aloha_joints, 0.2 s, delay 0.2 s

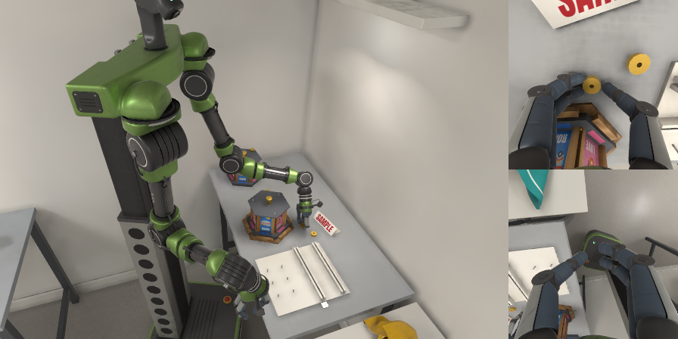R joints 38 -14 127 30 -95 125, 341 -369 1057, -10 -4 -99, -90 -42 11, 16, tips 0 -17 145, 12 16 146, -12 16 147. L joints 6 12 66 41 -75 89, 537 199 873, 0 0 -100, 26 -97 0, 25, tips 0 22 145, 12 -21 147, -12 -20 147. Torso joints 822. Base. Camera 400 -908 2020, -7 80 -60, 100 10 1
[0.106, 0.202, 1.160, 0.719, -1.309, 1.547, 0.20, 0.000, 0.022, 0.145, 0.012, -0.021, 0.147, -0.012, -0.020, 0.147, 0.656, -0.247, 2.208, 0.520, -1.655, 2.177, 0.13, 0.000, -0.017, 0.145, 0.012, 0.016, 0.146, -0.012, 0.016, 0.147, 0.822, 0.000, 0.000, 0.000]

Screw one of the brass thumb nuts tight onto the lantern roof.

[0.106, 0.207, 1.140, 0.721, -1.300, 1.537, 0.03, 0.000, 0.006, 0.140, 0.012, -0.008, 0.142, -0.012, -0.008, 0.143, 0.656, -0.247, 2.208, 0.520, -1.655, 2.177, 0.13, 0.000, -0.017, 0.145, 0.012, 0.016, 0.146, -0.012, 0.016, 0.147, 0.822, 0.000, 0.000, -0.001]
